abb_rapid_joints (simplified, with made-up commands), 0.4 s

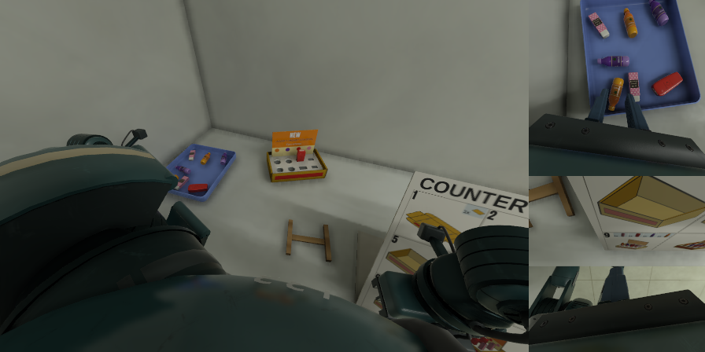R joints 98 28 -98 134 -88 82 -107, 269 -68 91, -1 0 -100, 54 -84 0, 0. L joints 95 143 -105 118 -93 51 -23, 181 594 53, 50 13 -86, 9 -99 -9, 31. Torso joints 328. Base. Head 42 44. Camera 91 55 461, 54 48 -69, 67 -74 0
T_ROB_R: MoveAbsJ [97.7,28.5,-97.8,134.5,-87.7,82.4,-107.1], v10, fine, tool0;
T_ROB_R: g_MoveTo 0.0;
T_ROB_L: MoveAbsJ [94.9,143.5,-104.6,118.4,-92.8,50.9,-22.7], v10, fine, tool0;
T_ROB_L: g_MoveTo 30.8;
Set_torso [328.4];
Set_base [0.0,0.0,0.0];
Set_head [41.9,43.6];

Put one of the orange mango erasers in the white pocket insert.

T_ROB_R: MoveAbsJ [97.4,28.4,-98.2,134.4,-88.3,82.2,-107.1], v10, fine, tool0;
T_ROB_R: g_MoveTo 0.3;
T_ROB_L: MoveAbsJ [93.9,141.8,-106.3,116.9,-92.2,48.9,-24.2], v20, fine, tool0;
Set_torso [331.1];
Set_base [0.0,0.1,0.0];
Set_head [41.8,43.6];
